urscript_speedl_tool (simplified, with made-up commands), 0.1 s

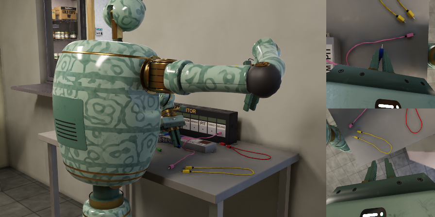R 310 226 1292, -17 96 24, 83 1 56, 23. L 62 429 1531, 26 88 -40, -83 -2 -56, 11. Base. Camera 1311, 0 18 98, 100 0 0

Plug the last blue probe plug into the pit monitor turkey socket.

right: speedl(in_tool([0.000, 0.000, 0.000, 0.00, 0.00, 0.00]), a=5)
right: rq_move(202)
left: speedl(in_tool([0.030, -0.078, -0.120, 0.21, -0.21, -0.63]), a=5)
left: rq_move(255)
set_base([0.000, 0.000, 0.00])
